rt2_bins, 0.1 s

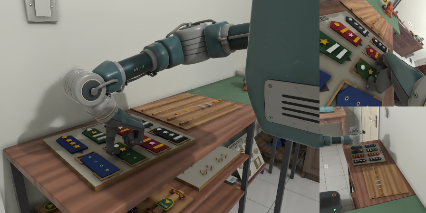R 445 79 869, 0 0 -100, 2 -100 0, 17, tips 17 24 108, 17 68 108, 7 43 72, -10 42 61, -22 40 56. Base. Camera -37 399 1175, 70 -65 -30, -68 -73 -1

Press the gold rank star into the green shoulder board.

0 128 128 128 128 128 128 210 128 128 128 128 128 128 128 128 128 127 128 129 128 128 128 128 128 128
